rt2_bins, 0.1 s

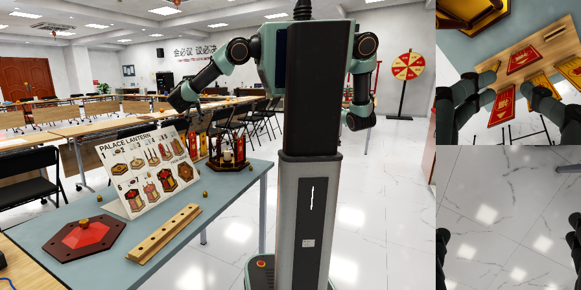R 453 -319 829, 0 0 -100, 0 100 0, 126, tips 0 -75 146, 12 74 147, -12 74 147. L 452 462 987, 2 -6 -100, -42 91 -6, 25, tips 0 22 145, 12 -21 147, -12 -21 147. Base. Camera -947 324 1249, 96 1 -28, 0 -100 -3

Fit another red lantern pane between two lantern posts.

0 128 128 128 128 128 128 0 128 128 128 128 128 128 128 128 128 131 129 127 128 128 143 203 128 128 128 128 128 128 128 128 128 128 128 128
